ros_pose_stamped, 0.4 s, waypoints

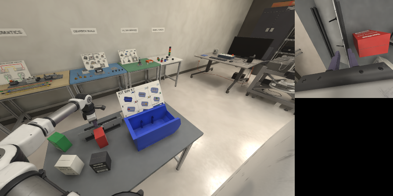R 825 69 126, 4 0 -100, -100 -6 -4, 25. Base. Head -28 36. Camera 247 -41 685, 71 -38 -59, -47 -88 0
pose: {position: {x: 0.8249, y: 0.0688, z: 0.1256}, orientation: {x: -0.729, y: 0.684, z: -0.016, w: 0.014}}
gripper: {position: 0.0250}
base: {forward: 0.0000, left: 0.0000, turn_left: 0.000}
head: {pan: -0.489, tilt: 0.629}

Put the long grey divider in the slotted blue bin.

pose: {position: {x: 0.8218, y: 0.0701, z: 0.0913}, orientation: {x: -0.728, y: 0.684, z: -0.033, w: 0.032}}
